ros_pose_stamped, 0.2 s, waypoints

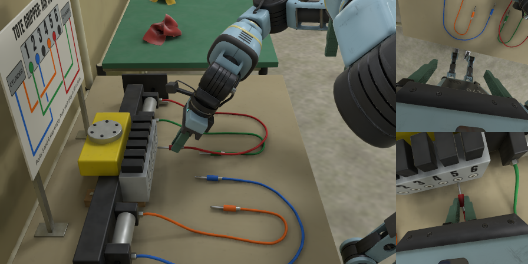R 616 -132 59, 49 0 -87, 0 -100 0, 12. L 309 66 377, 0 0 -100, 0 -100 0, 110. Camera 537 752 713, 2 -82 -57, -100 -2 -2
right_pose: {position: {x: 0.6157, y: -0.1318, z: 0.0588}, orientation: {x: -0.967, y: -0.001, z: -0.256, w: 0.001}}
right_gripper: {position: 0.0120}
left_pose: {position: {x: 0.3092, y: 0.0661, z: 0.3775}, orientation: {x: 1.000, y: 0.000, z: 0.000, w: 0.000}}
left_gripper: {position: 0.1100}

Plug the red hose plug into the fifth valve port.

right_pose: {position: {x: 0.6433, y: -0.1322, z: 0.0588}, orientation: {x: -0.966, y: 0.004, z: -0.258, w: 0.000}}
right_gripper: {position: 0.0000}
left_pose: {position: {x: 0.3093, y: 0.0662, z: 0.3774}, orientation: {x: 1.000, y: 0.000, z: 0.000, w: 0.000}}
